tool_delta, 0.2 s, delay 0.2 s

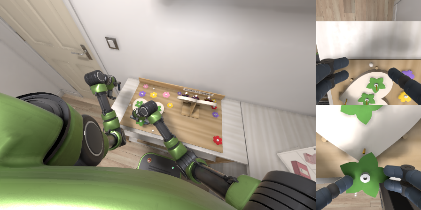R -118 732 296, 0 100 0, 98 0 -22, 44, tips 0 -31 129, 12 30 131, -12 30 131. L -307 640 480, 0 100 0, 36 0 93, 61, tips 0 40 139, 12 -39 140, -12 -39 140. Base. Camera 811, 0 86 51, 100 0 0

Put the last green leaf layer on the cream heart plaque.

R534500513500500500485t500503499i500497499m500498499 L500500500t500500500i500500500m500500500 B500500500
